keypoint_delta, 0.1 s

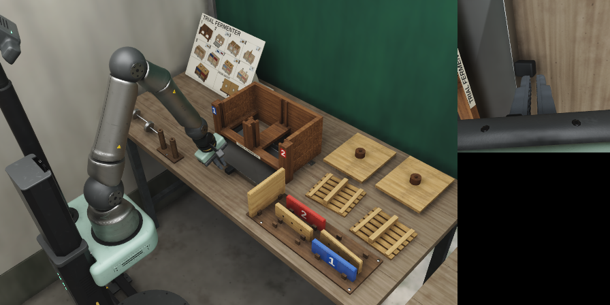R -130 1182 1272, 28 94 18, -70 33 -63, 7. Base. Camera 1234, -6 66 75, 100 9 0

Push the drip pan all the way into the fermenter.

R494520479510489522504497518 B500500500
